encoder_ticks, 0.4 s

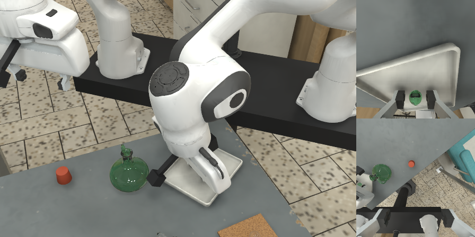R joints 9 2 5 112 0 66 14, 610 -226 238, 0 0 -100, 0 -100 0, 80. L joints 3 29 30 110 -18 61 6, 547 68 21, -20 16 -97, -61 -79 0, 33. Camera 1066 189 643, -71 -23 -67, -31 95 0
2152,2071,2101,3323,2046,2799,2206,80,2085,2379,2394,3302,1844,2740,2111,33

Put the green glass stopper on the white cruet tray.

2152,2070,2101,3323,2046,2799,2206,80,2082,2364,2399,3302,1853,2752,2106,73
